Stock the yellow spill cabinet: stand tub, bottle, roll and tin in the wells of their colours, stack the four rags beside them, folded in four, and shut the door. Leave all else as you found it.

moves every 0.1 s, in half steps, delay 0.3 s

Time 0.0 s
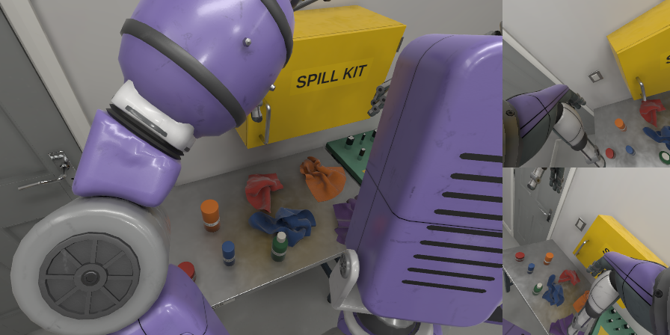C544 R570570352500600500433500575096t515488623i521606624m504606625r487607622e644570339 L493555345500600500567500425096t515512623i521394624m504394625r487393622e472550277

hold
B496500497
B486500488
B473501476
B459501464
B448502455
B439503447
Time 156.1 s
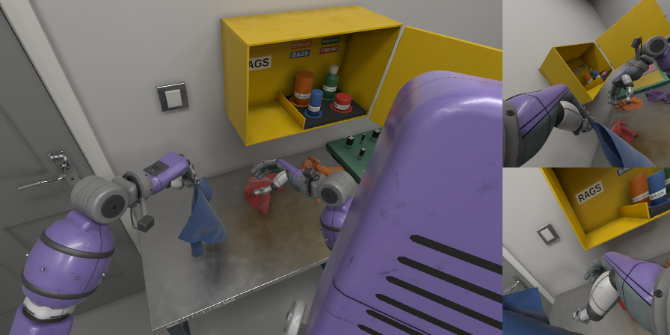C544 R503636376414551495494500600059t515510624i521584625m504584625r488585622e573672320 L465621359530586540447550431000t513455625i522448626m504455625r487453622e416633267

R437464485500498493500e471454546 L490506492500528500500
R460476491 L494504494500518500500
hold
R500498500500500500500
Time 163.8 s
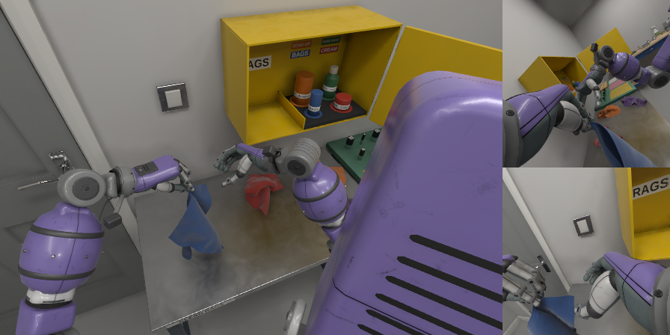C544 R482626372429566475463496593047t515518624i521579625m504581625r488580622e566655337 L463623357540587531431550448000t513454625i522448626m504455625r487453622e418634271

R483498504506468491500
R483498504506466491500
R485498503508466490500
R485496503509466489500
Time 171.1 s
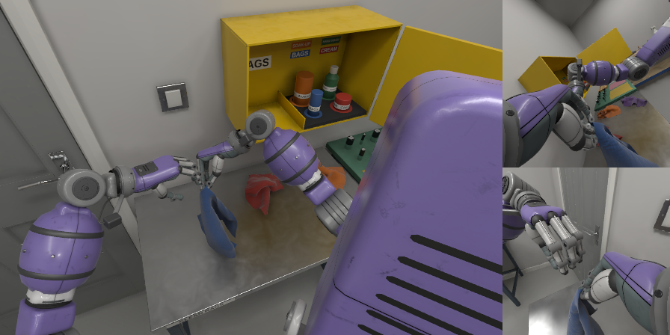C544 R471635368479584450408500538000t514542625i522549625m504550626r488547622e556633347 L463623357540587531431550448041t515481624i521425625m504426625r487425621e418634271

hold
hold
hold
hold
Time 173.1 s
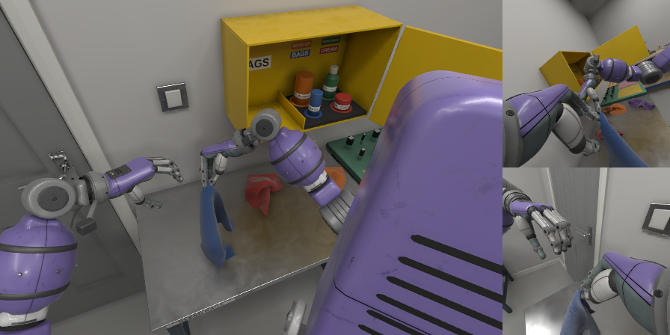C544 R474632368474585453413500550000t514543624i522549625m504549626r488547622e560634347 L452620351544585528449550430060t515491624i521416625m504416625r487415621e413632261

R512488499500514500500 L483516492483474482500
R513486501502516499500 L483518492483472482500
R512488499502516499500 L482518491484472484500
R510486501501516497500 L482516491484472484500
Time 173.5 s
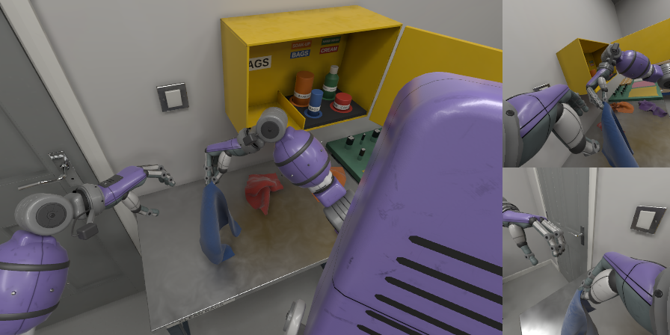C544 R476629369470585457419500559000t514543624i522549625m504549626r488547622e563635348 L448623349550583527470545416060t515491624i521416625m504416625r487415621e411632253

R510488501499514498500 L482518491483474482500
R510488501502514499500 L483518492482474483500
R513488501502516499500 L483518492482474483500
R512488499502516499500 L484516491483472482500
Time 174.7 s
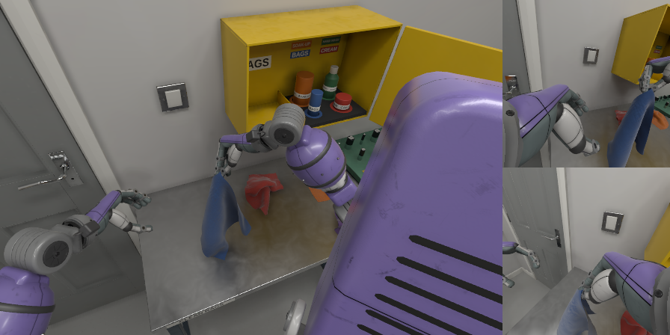C544 R483622369460587471442501582000t514543624i522549625m504549626r488547622e568633349 L438634344562572531535510407060t515491624i521416625m504416625r487415621e408626235

R512488499499516498500 L491556489505482475500
R512488499499514498500 L493562490511484473500e504490456
R510488501502514499500 L495568489517486472500
R510486501502516499500 L497570488520488472500
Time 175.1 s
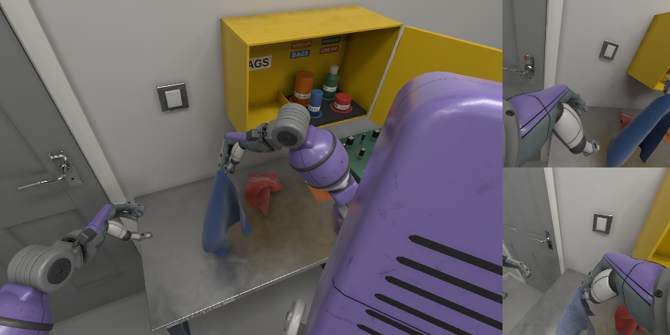C544 R485619369458587476452500588000t514543624i522549625m504549626r488547622e569632350 L436642342567563539549501413060t515491624i521416625m504416625r487415621e408625228

R510488501502516499500 L497574488519488471500
R509488499501514497500 L495570489517486472500
R506492498502508499500 L496544493510490483500
R502496499500504500500 L498520497
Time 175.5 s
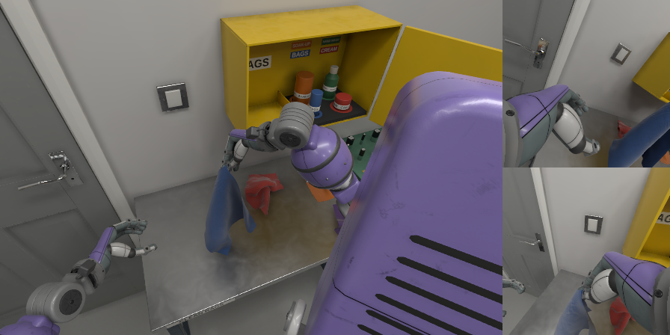C544 R487617370456588481462500592000t513543624i522548625m504549626r488547622e569630350 L435656340574542552557501418060t515491624i521416625m504416625r487415621e410627221

hold
L500500500
R500500500
hold
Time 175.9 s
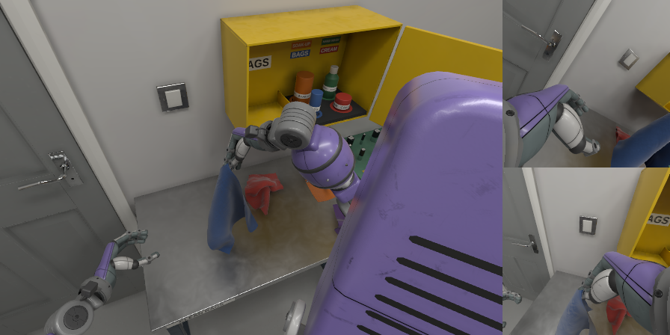C544 R488615370456588484465500594000t513543624i522548625m504549626r488547622e569629350 L435661339575534557561500421060t515491624i521416625m504416625r487415621e413634219

hold
hold
hold
hold
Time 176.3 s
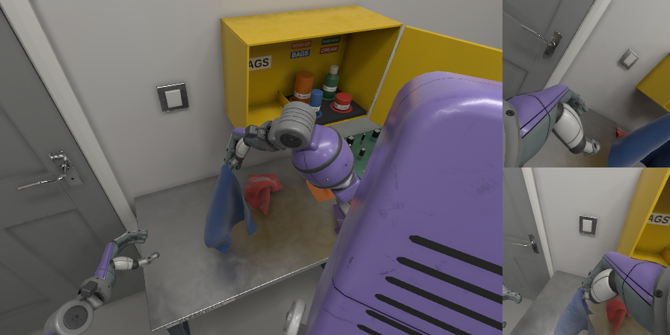C544 R488616370456588483465500594000t513543624i522548625m504549626r488547622e569629350 L435661339575534557561500421060t515491624i521416625m504416625r487415621e413634219

hold
hold
hold
hold
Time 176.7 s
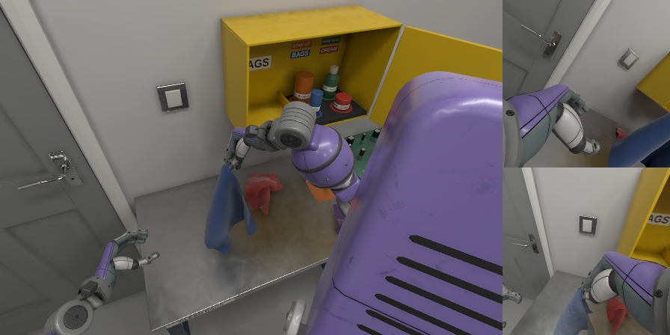C544 R488616370456588483465500594000t513543624i522548625m504549626r488547622e569629350 L435661339575534557561500421060t515491624i521416625m504416625r487415621e413634219

hold
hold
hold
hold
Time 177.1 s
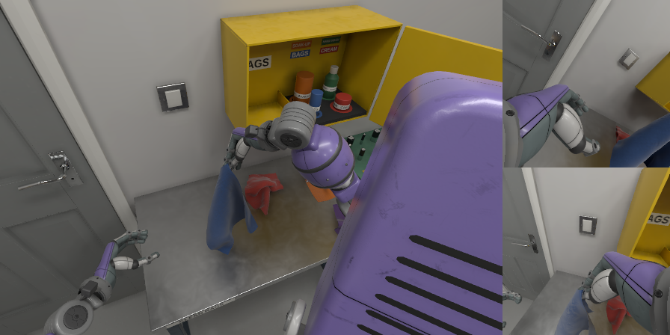C544 R488616370456588483465500594000t513543624i522548625m504549626r488547622e569629350 L435661339575534557561500421060t515491624i521416625m504416625r487415621e413634219

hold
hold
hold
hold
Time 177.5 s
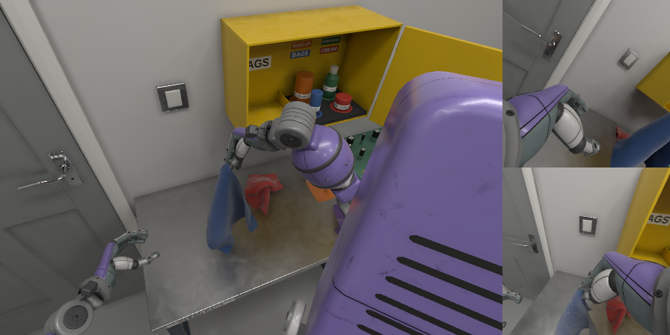C544 R488616370456588483465500594000t513543624i522548625m504549626r488547622e569629350 L435661339575534557561500421060t515491624i521416625m504416625r487415621e413634219

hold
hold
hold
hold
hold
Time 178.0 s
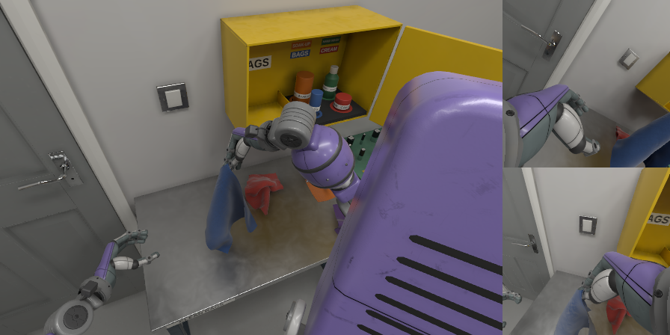C544 R488616370456588483465500594000t513543624i522548625m504549626r488547622e569629350 L435661339575534557561500421060t515491624i521416625m504416625r487415621e413634219

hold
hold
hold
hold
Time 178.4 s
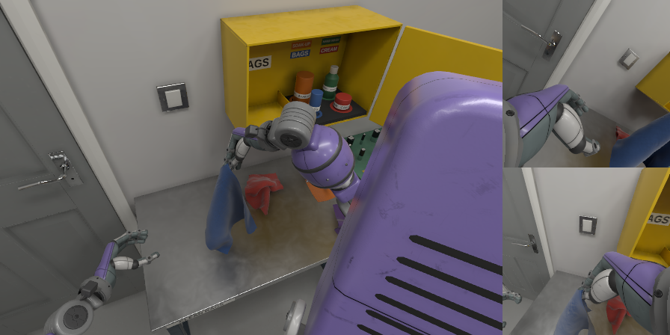C544 R488616370456588483465500594000t513543624i522548625m504549626r488547622e569629350 L435661339575534557561500421060t515491624i521416625m504416625r487415621e413634219

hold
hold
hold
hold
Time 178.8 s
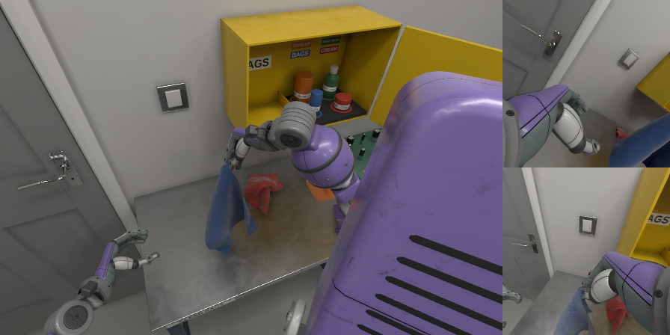C544 R488616370456588483465500594000t513543624i522548625m504549626r488547622e569629350 L435661339575534557561500421060t515491624i521416625m504416625r487415621e413634219

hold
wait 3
Le509522496
Le520544494
Le528560495
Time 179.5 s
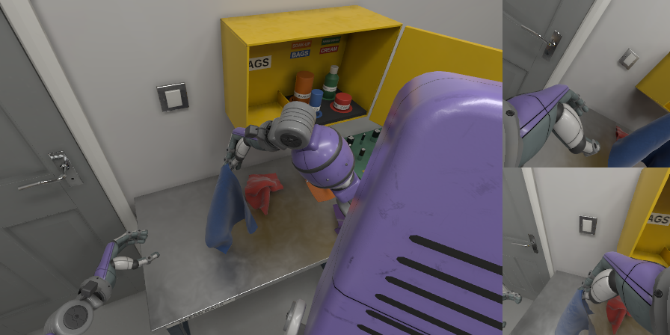C544 R488616370456588483465500594000t513543624i522548625m504549626r488547622e569629350 L435661339575534557561500421060t515491624i521416625m504416625r487415621e413634219

Le534566497
Le542574501
Le551580507
Le556582515
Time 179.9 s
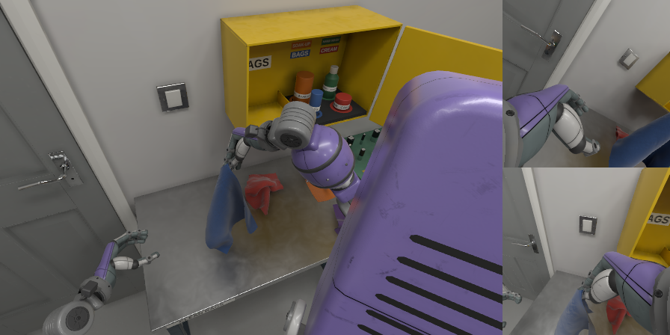C544 R488616370456588483465500594000t513543624i522548625m504549626r488547622e569629350 L435661339575534557561500420060t515491624i521416625m504416625r487415621e418644218

Le562582524
Le567580532
Le571574541
L500500500e572568550
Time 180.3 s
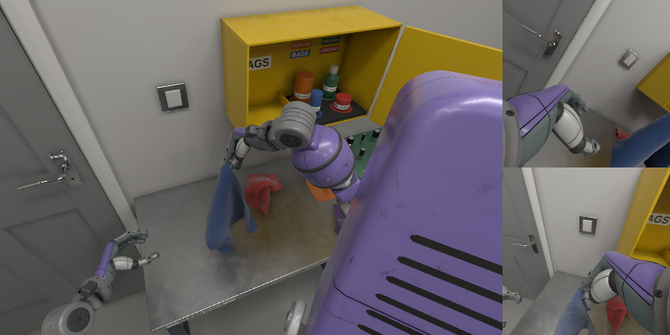C544 R488616370456588483465500594000t513543624i522548625m504549626r488547622e569629350 L435661339575534557561500420060t515491624i521416625m504416625r487415621e429661221

Le566554552
hold
hold
hold
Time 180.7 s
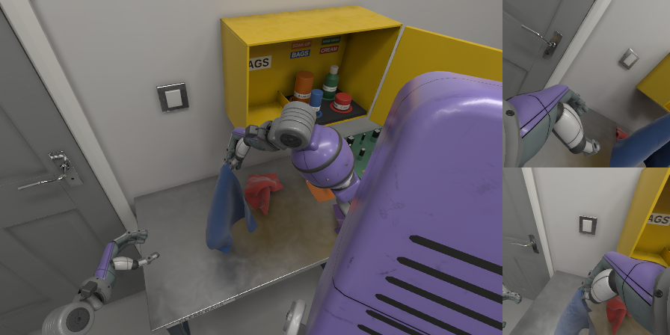C544 R488616370456588483465500594000t513543624i522548625m504549626r488547622e569629350 L434661339575534557561500420060t515491624i521416625m504416625r487415621e443675230

hold
hold
hold
hold
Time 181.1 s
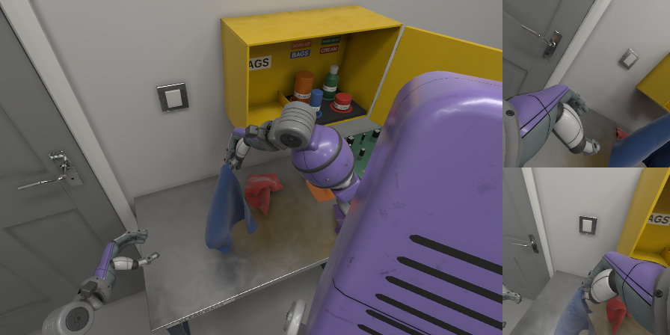C544 R488616370456588483465500594000t513543624i522548625m504549626r488547622e569629350 L435661339575534557561500420060t515491624i521416625m504416625r487415621e445676231

hold
R495498503509494492500 L504502502500496500500
R492498506516486484500 L509502503498492501500
R488496508518484481500 L512502504498492501500e517510500
R488496508518484481500 L512500504498492501500
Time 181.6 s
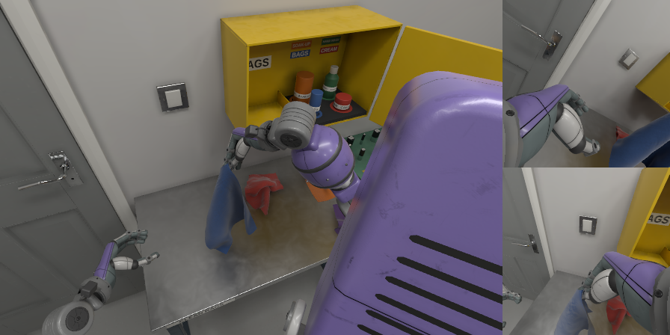C544 R488616370458589485464499593000t513543624i522548625m504549626r488547622e569628350 L435661340574534558561500421060t515491624i521416625m504416625r487415621e445676231

R488496508520484479500 L512502504498492501500
R488498508520482479500 L512502504498492501500
R488496508521482481500 L512502504498492501500
R488496508521482481500 L512502504498492501500
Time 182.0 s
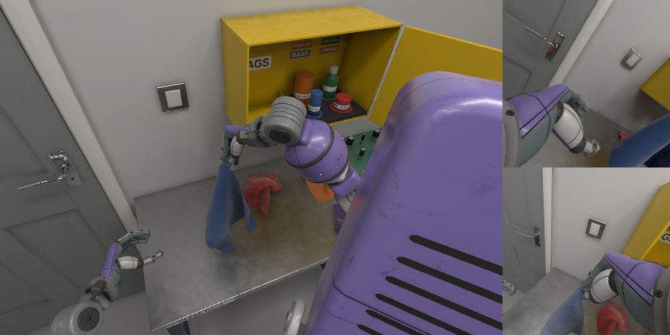C544 R486615372471595491454494589000t513543624i522548625m503550626r488547622e567624351 L437661340571536561565500424060t515491624i521416625m504416625r487415621e447677231

R487498506518484481500 L515502504498492501500
R487498506518484481500 L512502504498492501500
R490498507520482479500 L512500504499492503500
R490496507521482481500 L512500504499492503500
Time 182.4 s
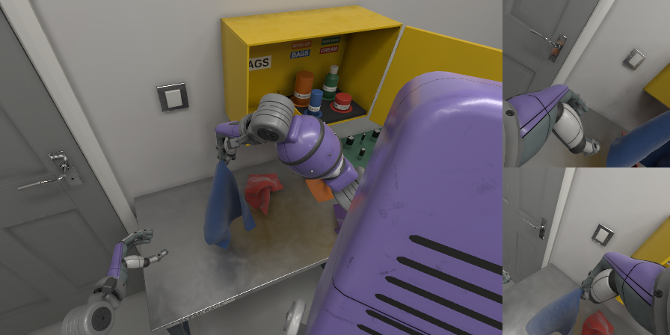C544 R484615374486599504441489580000t513544624i522548625m503550626r488547622e563618352 L440662341566537565570499429060t515491624i521416625m504416625r487415621e451679231

R489498505519484482500 L512502504498492501500
R489498505518484481500 L512502504498492501500
R488500508520482479500 L512502504498492501500
R488498508520482479500 L512502504498492501500
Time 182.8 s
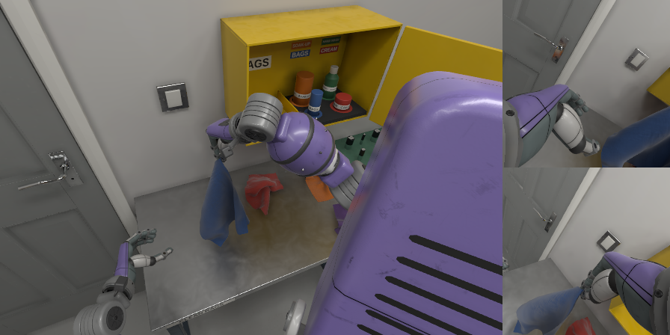C544 R482614376499599517430487570000t513544624i522548625m503550626r488547622e561614352 L442662342562539568574500433060t515491624i521416625m504416625r487415621e455681231

R490500507519484482500 L512502504498492501500
R489498505519484482500 L512502504498492501500
R489500505518482481500e494478499 L513502505498492501500
R490498507520482479500 L512502504498492501500
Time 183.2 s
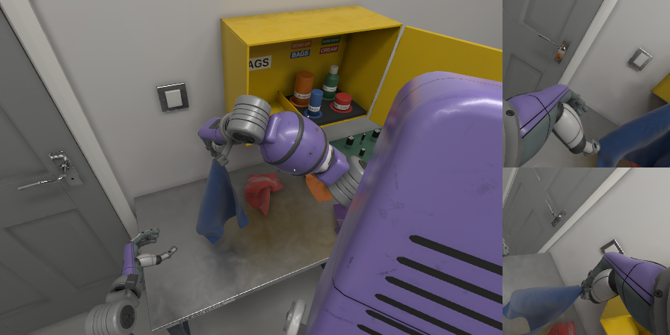C544 R481614378509595528421489561000t513544624i522548625m503550626r488547622e559611352 L444663343558540571577500437060t515491624i521416625m504416625r487415621e458682232

R490500507520484479500 L512502504498492501500
R490500507518484481500 L512502504498492501500
R490500507518482481500 L513500505498492501500e518506505
R492500506518484483500 L512502504498492501500e510504501
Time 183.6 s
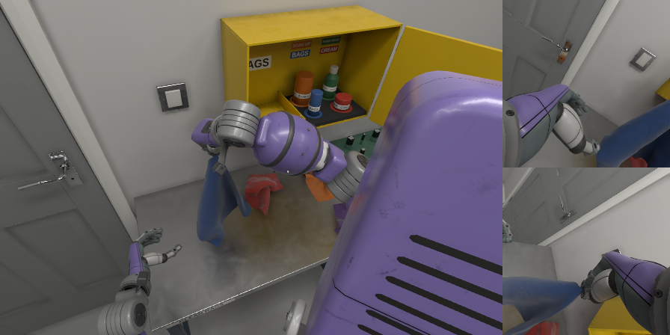C544 R479614380519588545413494549000t513544624i522548625m503550626r488547622e557606351 L446663344553541574581500442060t515491624i521416625m504416625r487415621e464684234

R494500502512490489500
Ri496477487 L503500501
hold
R500500500500500500500
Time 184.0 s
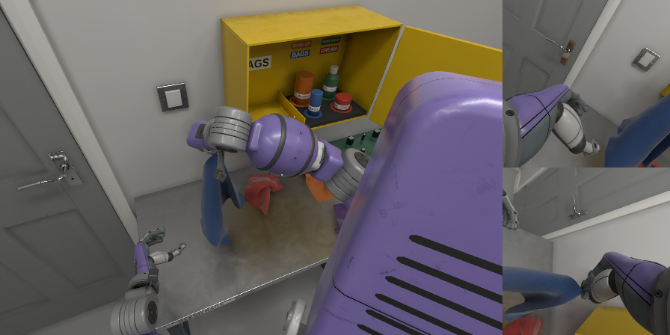C544 R477613381524579556408500539000t512544624i522548625m503551626r488547622e556605351 L449664345549542576584500446060t515491624i521416625m504416625r487415621e467685235

hold
L500500500
R500500500
hold
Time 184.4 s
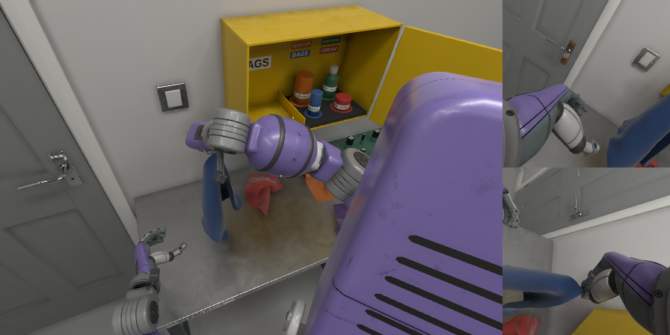C544 R477613381524579557408500538000t512545624i522548625m503551626r488547622e556604351 L449663345549542576584500446060t515491624i521416625m504416625r487415621e467685235

hold
hold
hold
hold
